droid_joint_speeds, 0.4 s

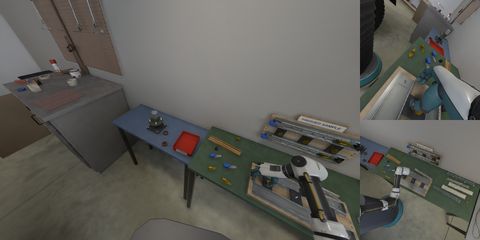R joints 15 35 89 69 -91 -66, 436 -347 43, -1 0 -100, 34 94 0, 49, tips 18 13 125, 24 78 125, 6 77 125, -10 40 66, -21 39 59. Torso joints 445. Base. Camera 73 11 698, 75 16 -64, 20 -98 0

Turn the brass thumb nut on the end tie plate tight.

[0.23, -0.02, -0.36, -0.03, -0.05, -0.20, 0.55, -0.006, 0.003, -0.002, 0.000, 0.000, 0.000, 0.000, 0.000, 0.000, 0.000, 0.000, 0.000, 0.000, 0.000, 0.000, 0.000, 0.000, 0.000, 0.000]
